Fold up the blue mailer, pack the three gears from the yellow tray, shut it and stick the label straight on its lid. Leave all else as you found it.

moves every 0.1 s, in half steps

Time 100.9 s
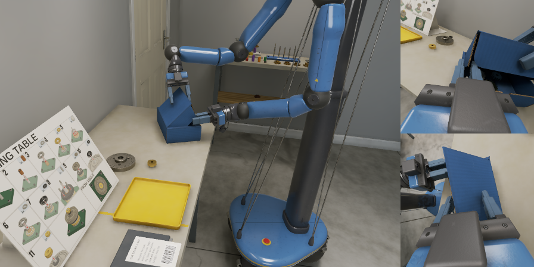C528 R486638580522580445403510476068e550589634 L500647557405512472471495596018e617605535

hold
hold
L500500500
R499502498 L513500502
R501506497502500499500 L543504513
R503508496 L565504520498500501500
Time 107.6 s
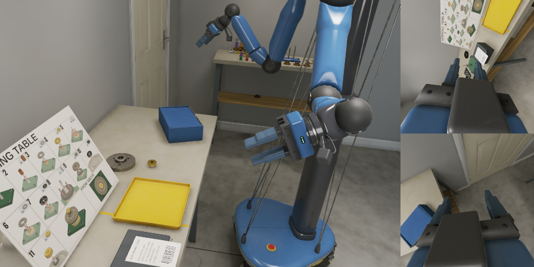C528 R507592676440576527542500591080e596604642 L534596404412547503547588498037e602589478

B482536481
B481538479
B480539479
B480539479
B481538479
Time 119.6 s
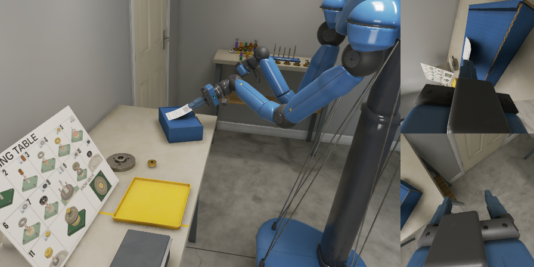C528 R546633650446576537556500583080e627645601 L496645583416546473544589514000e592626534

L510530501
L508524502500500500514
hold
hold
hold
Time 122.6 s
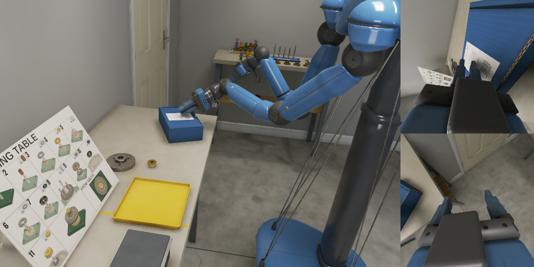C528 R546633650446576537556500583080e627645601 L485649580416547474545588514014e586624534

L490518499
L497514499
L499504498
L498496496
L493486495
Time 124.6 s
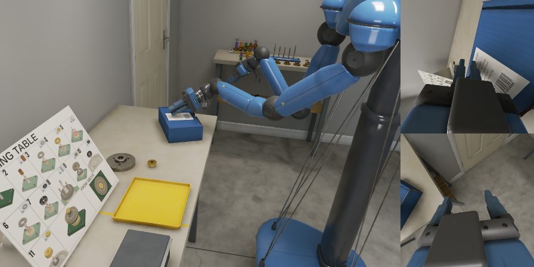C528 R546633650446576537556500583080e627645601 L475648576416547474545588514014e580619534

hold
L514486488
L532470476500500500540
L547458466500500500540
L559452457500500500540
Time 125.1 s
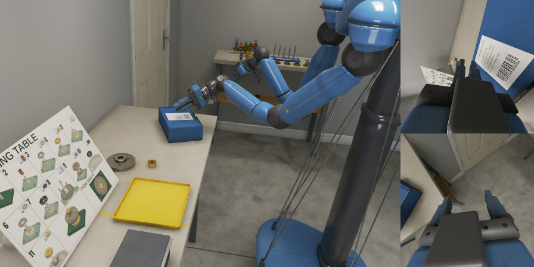C528 R546633650446576537556500583080e627645601 L483641571416547474545588514014e585626529

L569460447500500500540
L574470440498498501540
L577474436498498501540
L580476434500498500540
L580478434500498500539
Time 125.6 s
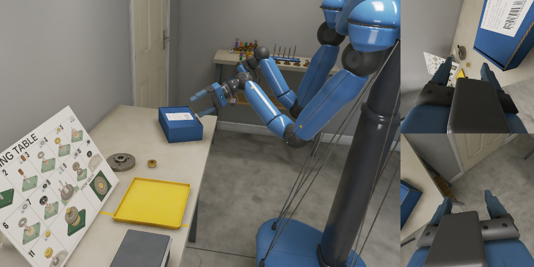C528 R546633650446576537556500583080e627645601 L504633554416547474545588514077e600638516

L576480439
L561484449
L545488462
L524494481
hold
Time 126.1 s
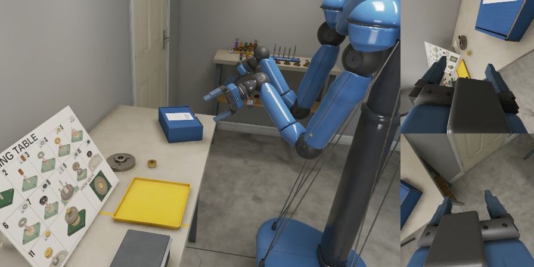C528 R546633650446576537556500583080e627645601 L517629543416547474545588514094e609643506

hold
hold
hold
hold
hold
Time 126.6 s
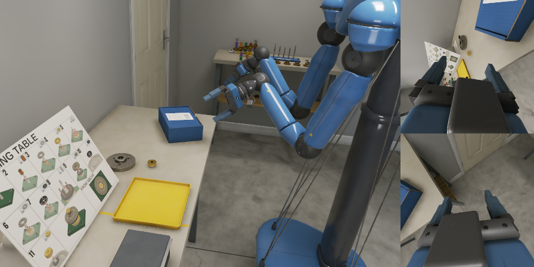C528 R546633650446576537556500583080e627645601 L517629544416547473545588514094e609643506

hold
hold
hold
hold
hold
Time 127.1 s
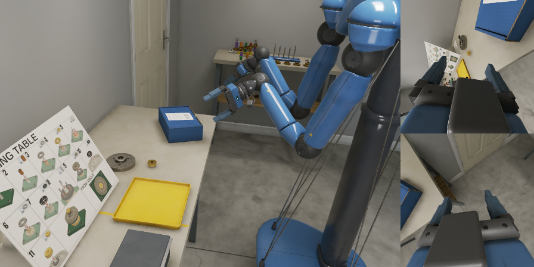C528 R546633650446576537556500583080e627645601 L517629544416547473545588514094e609643506

done
